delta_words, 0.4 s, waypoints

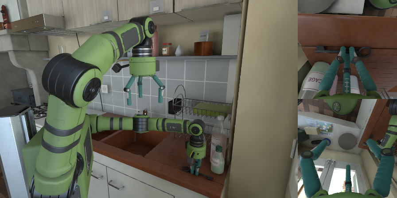R -21 151 561, 0 100 0, -22 0 98, 102. L 213 552 736, 0 100 0, -100 0 5, 12. Camera 1376, 0 24 97, 100 2 0

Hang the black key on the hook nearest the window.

R right 0 L up 27 away 1 tipaway 0 close 12
